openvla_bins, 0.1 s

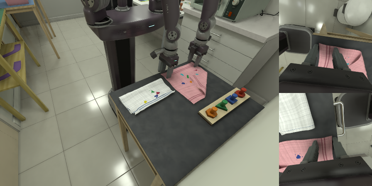R 147 -110 724, 0 69 72, -51 -62 60, 44. L 330 -188 800, -1 68 73, 50 64 -59, 44. Base. Camera 1256, 2 -67 -74

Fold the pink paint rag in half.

128 128 129 128 128 128 119 128 128 129 128 128 128 120 128 128 128
